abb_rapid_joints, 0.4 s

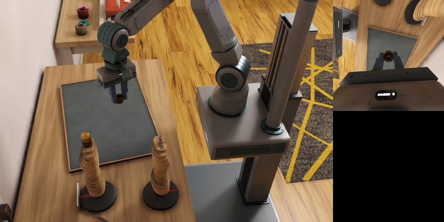R joints 28 23 67 97 -22 74 106, 488 178 269, 1 0 -100, 89 45 1, 27. Torso joints 497. Base. Camera 438 1070 1014, -9 -73 -67, -99 11 1
MoveAbsJ [28.2,23.4,66.6,96.5,-22.4,74.5,105.7], vmax, fine, tool0;
g_MoveTo 26.9;
Set_torso [496.9];
Set_base [0.0,0.0,0.0];

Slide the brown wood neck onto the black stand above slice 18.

MoveAbsJ [16.8,17.6,68.0,93.4,-16.9,80.0,123.4], vmax, fine, tool0;
g_MoveTo 23.0;
